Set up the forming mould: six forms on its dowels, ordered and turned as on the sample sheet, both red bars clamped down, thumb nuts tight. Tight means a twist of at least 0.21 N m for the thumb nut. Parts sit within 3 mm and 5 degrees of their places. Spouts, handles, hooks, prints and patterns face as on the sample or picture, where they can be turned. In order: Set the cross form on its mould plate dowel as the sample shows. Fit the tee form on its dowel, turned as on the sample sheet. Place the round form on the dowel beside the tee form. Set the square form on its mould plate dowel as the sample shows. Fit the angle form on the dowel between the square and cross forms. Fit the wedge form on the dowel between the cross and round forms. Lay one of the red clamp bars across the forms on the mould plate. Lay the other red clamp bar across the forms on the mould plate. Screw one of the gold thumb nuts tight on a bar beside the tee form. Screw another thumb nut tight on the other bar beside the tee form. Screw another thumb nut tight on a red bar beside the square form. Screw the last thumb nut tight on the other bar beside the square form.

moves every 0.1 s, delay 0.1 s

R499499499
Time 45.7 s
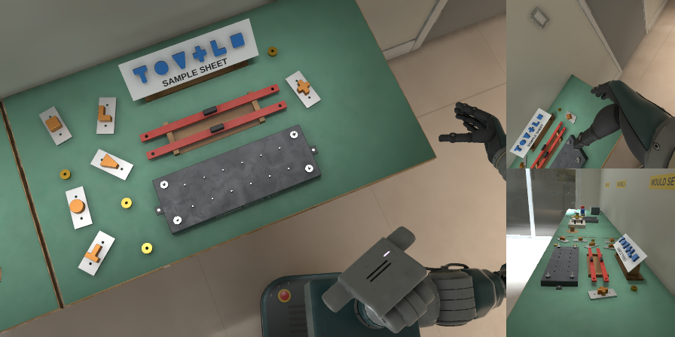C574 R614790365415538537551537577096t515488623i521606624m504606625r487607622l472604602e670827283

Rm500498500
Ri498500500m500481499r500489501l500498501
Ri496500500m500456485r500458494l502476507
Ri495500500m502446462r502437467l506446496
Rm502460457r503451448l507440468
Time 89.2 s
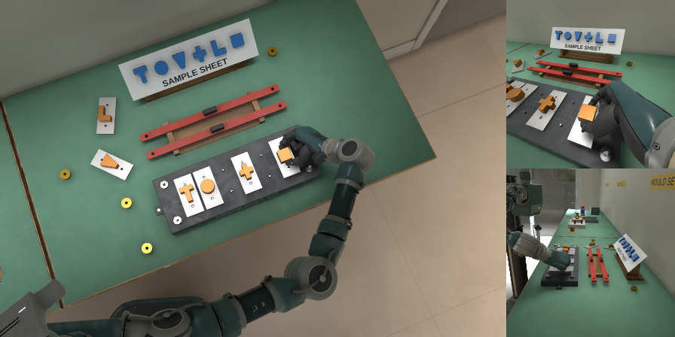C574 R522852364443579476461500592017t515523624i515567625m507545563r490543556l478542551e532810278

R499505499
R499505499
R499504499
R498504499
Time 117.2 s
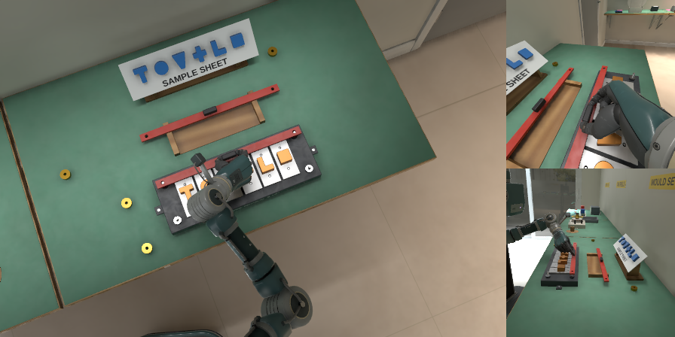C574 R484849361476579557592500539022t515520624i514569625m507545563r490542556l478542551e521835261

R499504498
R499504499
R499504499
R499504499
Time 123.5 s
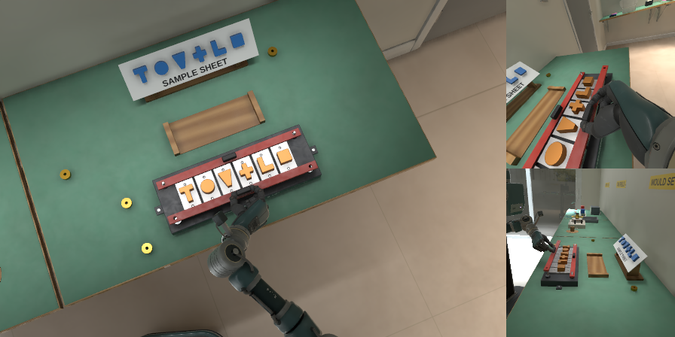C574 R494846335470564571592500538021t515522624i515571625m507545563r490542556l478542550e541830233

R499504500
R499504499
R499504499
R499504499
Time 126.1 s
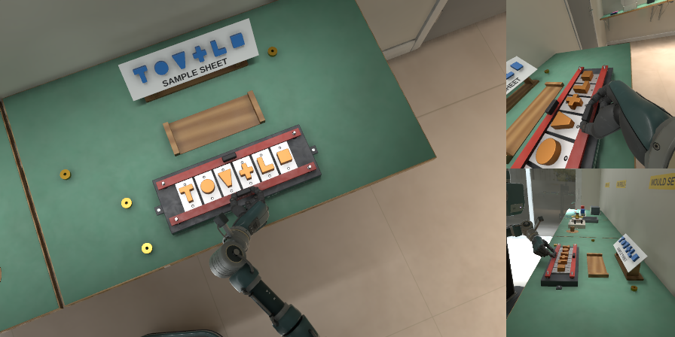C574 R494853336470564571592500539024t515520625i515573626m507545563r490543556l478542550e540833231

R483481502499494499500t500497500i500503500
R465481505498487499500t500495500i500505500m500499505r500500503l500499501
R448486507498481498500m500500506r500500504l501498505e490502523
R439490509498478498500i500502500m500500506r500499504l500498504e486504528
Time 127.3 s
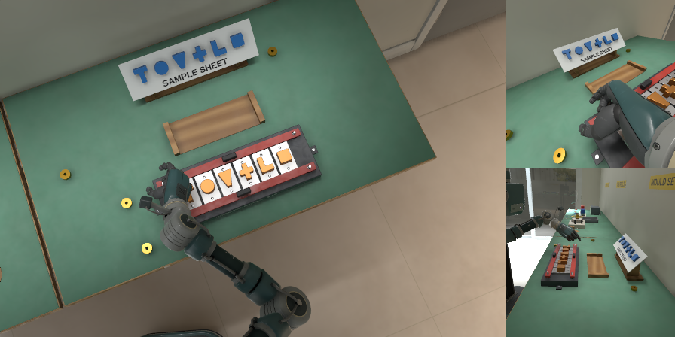C574 R433845344436572528540500592032t515514625i515579626m506544574r490540566l479539559e518836262

R433504510499476497500e462491533
R432505510500476497500e459488532
R432506510500476497500
R433508511500476497500
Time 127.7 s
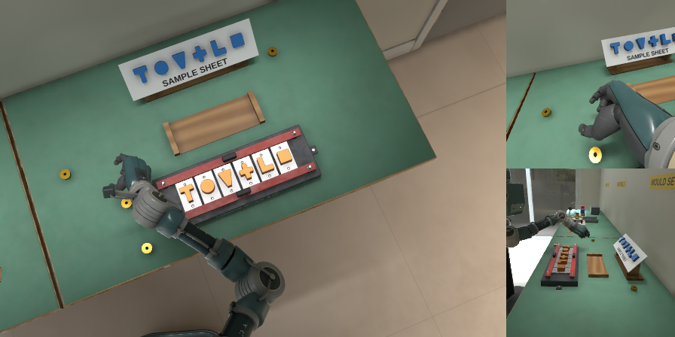C574 R402847347435576502503500600032t515514625i515579626m506544574r490540566l479539559e498831279

R435510510500477497500
R442512509501480498500
R451514507501483498500
R468517504501489499500
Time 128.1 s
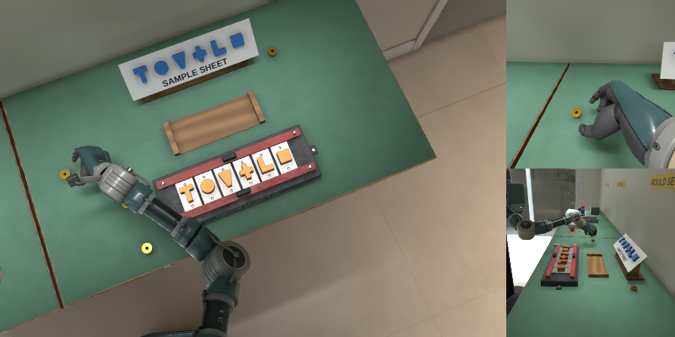C574 R377851351440578482472500596032t515514625i515579626m506544574r490540566l479539559e477824287

R483517502500494499500
R494513500
hold
hold
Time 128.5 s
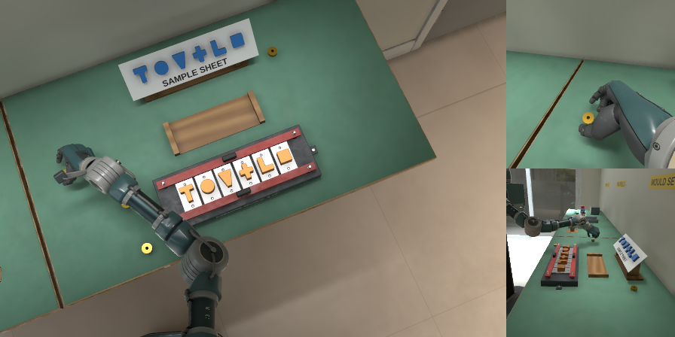C574 R370857351443579477464500593032t515514625i515579626m506544574r490540566l479539559e472824287

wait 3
R500500499
hold
R500500499
hold
hold
R499504499t500505500i500495500
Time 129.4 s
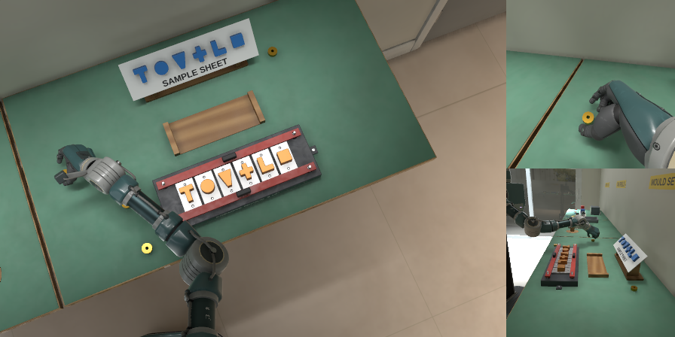C574 R371857351443579478464500593032t515514625i515579626m506544574r490540566l479539559e472824287

R499508499500499500500
R498512499t500505500i500494500
R498513499t500504500i500494500
R499513498t500504500i500494500
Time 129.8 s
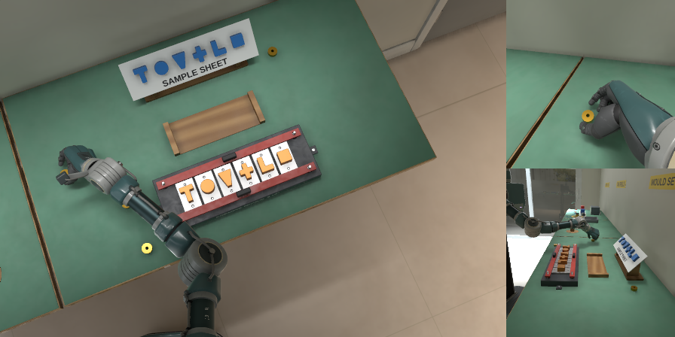C574 R370861352443579477463500593024t515519625i515574626m506544574r490540566l479539559e471825286

R500509498t500504500i500493500
R500505499t500505500i500493500
Rt500505500i501493500
Rt500505500i501493500
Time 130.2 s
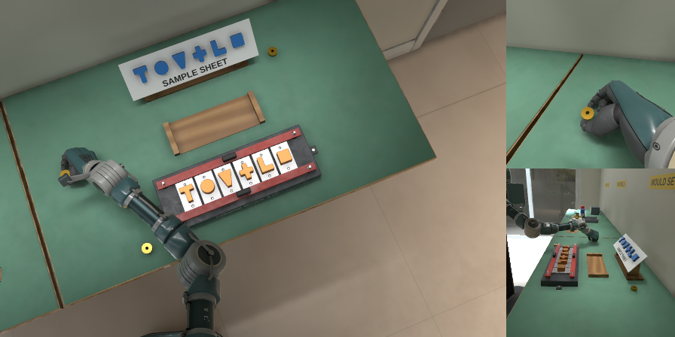C574 R370864351443579477463500593015t515524625i515566626m506544574r490540566l479539559e470827285

Rt500504499i501495498
Rt500508498i501491497m500500498r500500498l500500499
Rt500513497i501488496m500500497r500500497l500500497
Rm500500497r500500497l501500497
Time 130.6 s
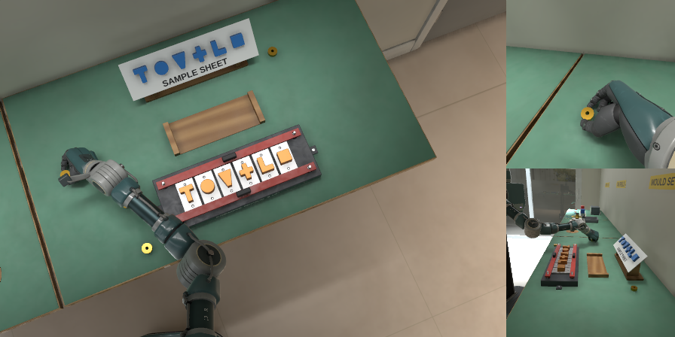C574 R370864351443579477463500593014t515525625i515564626m507544572r490540564l479539558e470827285

Rt501513497i502488497m500500497r500500497
R500498499t500509498i501491498m500500497r500500497l501501498
R502489498t500506499i501494499m500500497r500500497l500500498e505494504
R508479498m500500497r500501498l500500498
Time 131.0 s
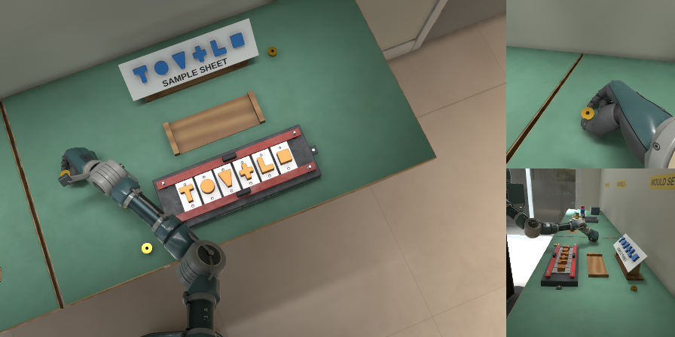C574 R371863351443579477463501593014t515525625i515565626m507544569r490540561l479540555e471826286

R523471496501501500500i501493498l500501498
R539471493501502500500l500501499
R552474492500503500500t501508498i501492498r499501499
R557477491500504500500t501509498i501491498m500500499
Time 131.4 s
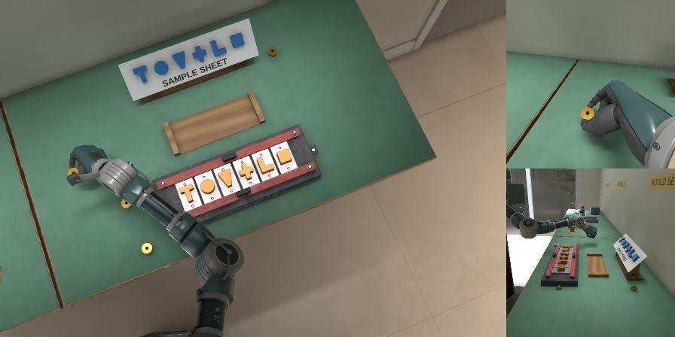C574 R385852350442579480466500594014t515525625i515564626m507544567r490541559l479541553e486825286

R559481491500504500500t501510498i501490498m500500498r500501498l500501499e553496488
R559483490500503500500t501511498i502489497m500500497r500501498l500501498e552494485
R560487490499503500500t501512497i502488496m500501498r500501498e550494481
R560489490499503500500t501513497i502487496m500501498e548493478
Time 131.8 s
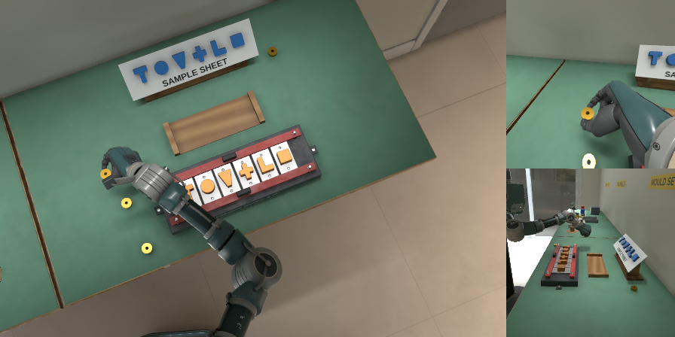C574 R409845347441579483472500596014t516525625i515563626m507545564r490542557l478542552e508823279

R560492491500503500500r500501499e546492475
R558495491500503500500i502488497e543491473
R551500492500503500500
R541506493500503500500
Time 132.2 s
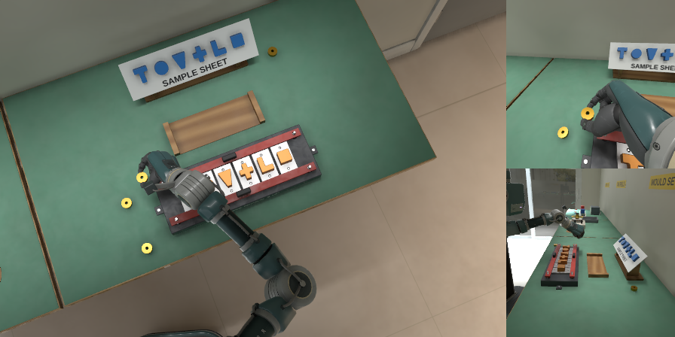C574 R433843344440579486476500597014t516525625i515564626m507545563r490543556l478542551e526820269

R526512496
R512514498
R503510499
R500504499
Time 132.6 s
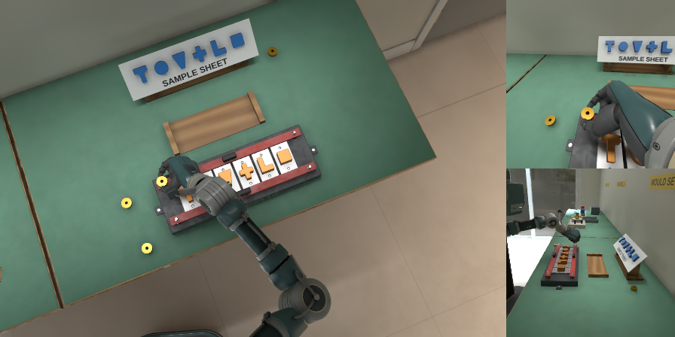C574 R441848343440579487478500598014t516525625i515564626m507545563r490543556l478542551e530820264

hold
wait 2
R498500500
R498501501
R498502501
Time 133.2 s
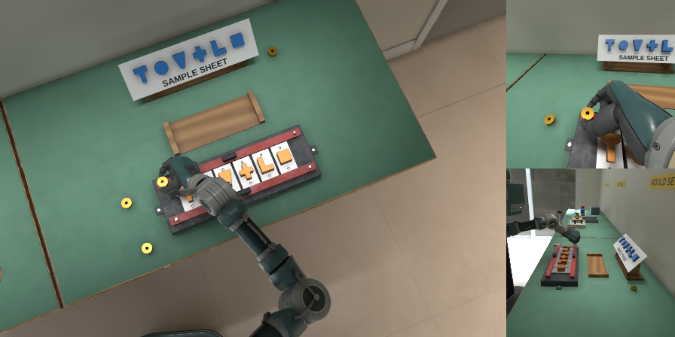C574 R441848343440579487478500598014t516525625i515564626m507545563r490543556l478542551e530821264

R499503500
R499504499
R499504498
R499503499
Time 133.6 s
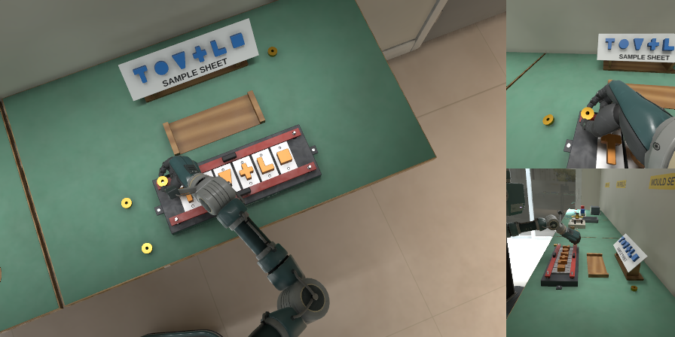C574 R441850344440579487478500598014t516525625i515564626m507545563r490543556l478542551e529821264

R499503499
R499504499
R499504499
hold
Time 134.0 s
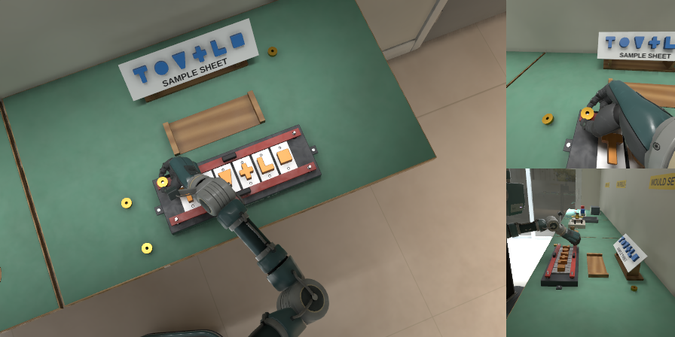C574 R441851344440579487478499598014t516525625i516564626m507545563r490543556l478542551e529822264

R499499499
hold
hold
hold
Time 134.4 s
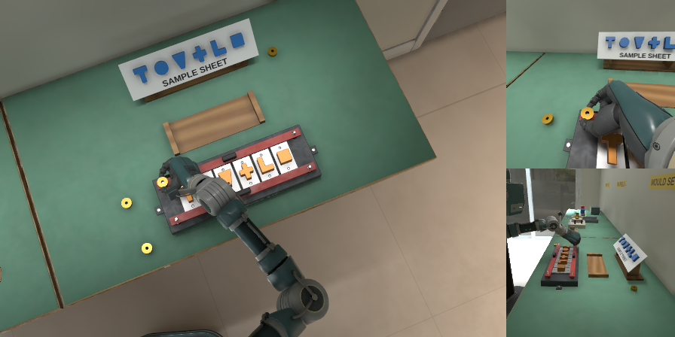C574 R441851344440579487478500598014t516525625i516564626m507545563r490543556l478542551e529822264

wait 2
Rt500506499i501494499
R501499499t500499500i500499500
R510498500i500501500
R517497502t500499500i500501500
R513497509t500498500i500502500
R498498514t499497500i499506500m500499504r500499502l500499501
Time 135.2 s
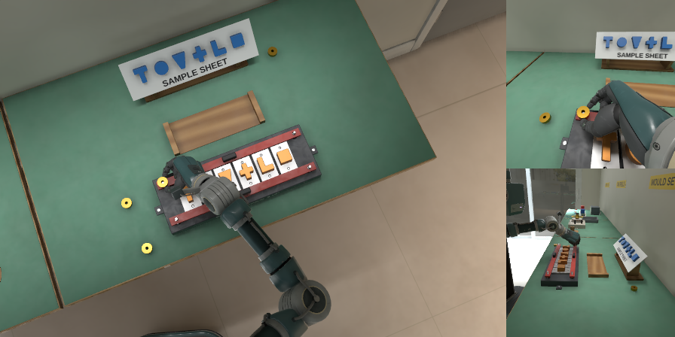C574 R445851345440579487478500598016t516524625i516565626m507545563r490543556l478542551e531821263

R472500508t499499500i499505499m500498507r500497504l501497503
R456501493t499501500m500498507r500498506l501498505
R466501471m499500506l500500504
R488502460t509512500m499500502r500501503l500500503
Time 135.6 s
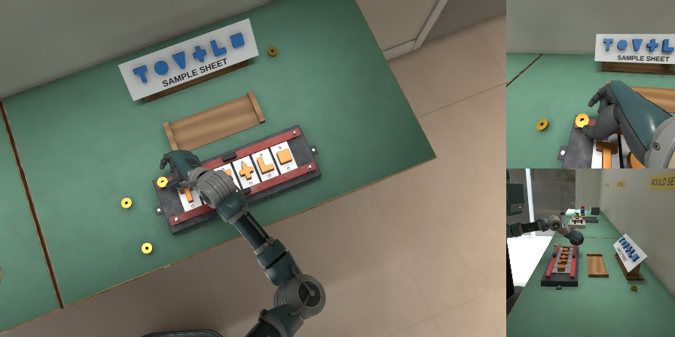C574 R439850347440579486478500598029t507513624i515570625m507543569r490540560l479539554e526822267

R526500474m500500502r500500502
R544499497t500501500m500500502r500500502l500500502
R532499525r500500502
R511502540i497493499r500500502e485496521
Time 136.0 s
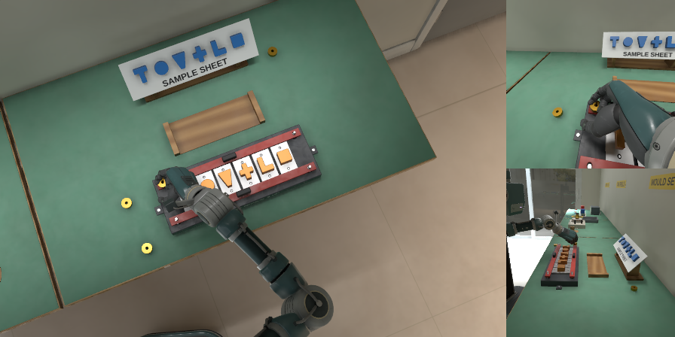C574 R440850337439578486477499597021t516524624i518577626m506543573r490541564l478539558e533821260

R476504526i498496500l501500501
R454499501i500498500
R465499471i500499500m500500501
R486502458t512510500
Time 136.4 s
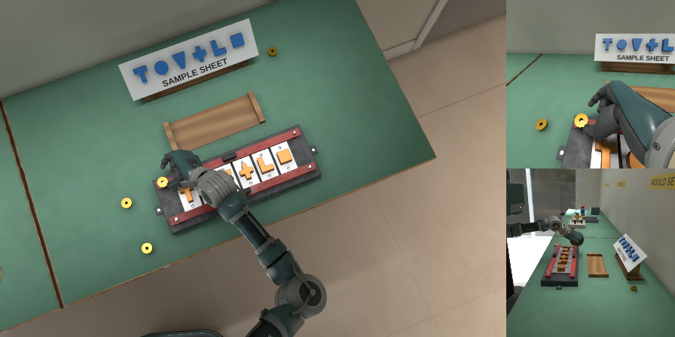C574 R440850347440579487478500598027t505515624i515570626m506543573r490541566l479539559e527821267

R524501474i500501500
R544499499t501501500
R532500526t499500500
R513504542i497497499
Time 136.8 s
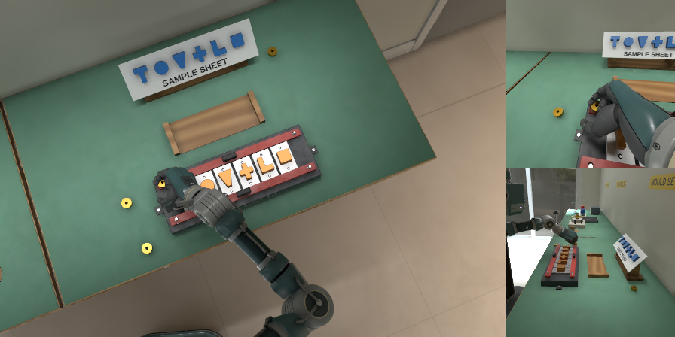C574 R442850338439578486476498597021t516524624i519577627m506543574r490541566l479539559e533820261

R478504526i498497499
R455499500i499499500
R464498471e498503500
R485502459t511509501
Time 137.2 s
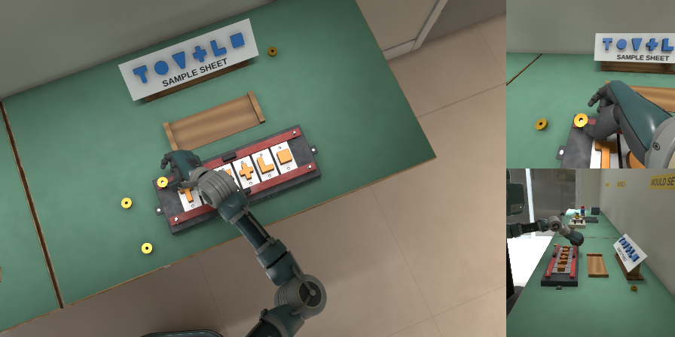C574 R440850347440579487478500598026t505515624i516570625m506543574r490541566l479539559e527822267

R524501475
R545499498t501501500
R532499525
R513503541i497495499
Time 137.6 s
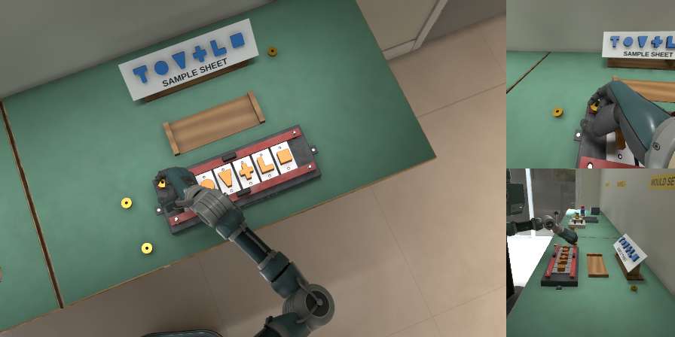C574 R440850337439578486476499597020t516524625i518574627m506543574r490541566l479539559e533820261

R477505526i498497499
R454499501i499499500
R464499472t503502500
R486501459t511510500i500501500
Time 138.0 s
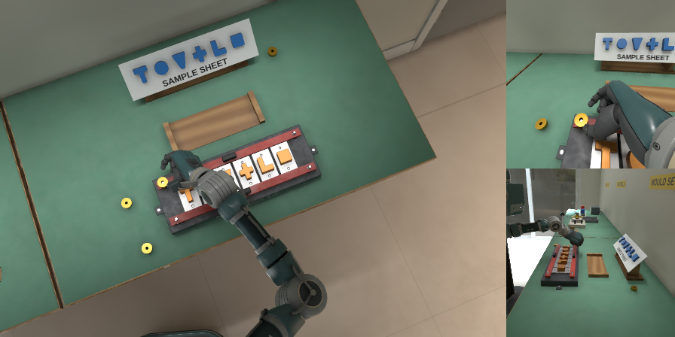C574 R437851345440579486478500597026t509516625i515570626m506543574r490541566l479539559e526822267

R525501474t504505500
R545499498t500501500e526484481
R532499526
R513503542i496496499
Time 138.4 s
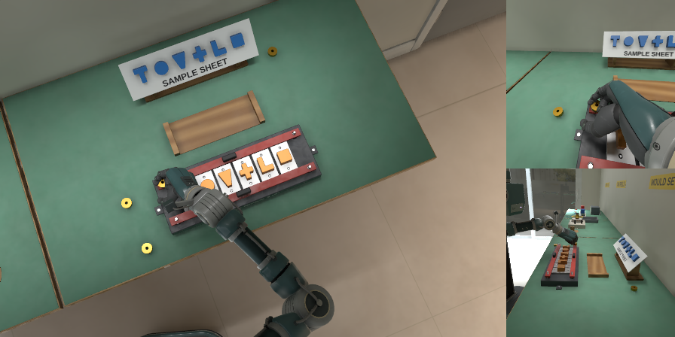C574 R440850337439578486476499597019t516524624i519574626m506543574r490541566l479539559e533820261

R477504526i497496499
R454499501i499499500
R464498472
R486502459t511510500
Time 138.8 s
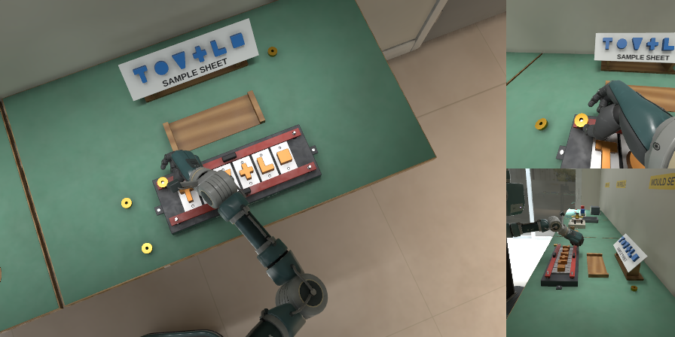C574 R440851347440579486478500598027t506514624i515569625m506543574r490541566l479539559e527821267

R525501474
R545499498t501501500
R532499526t499500500
R514504542e484497521
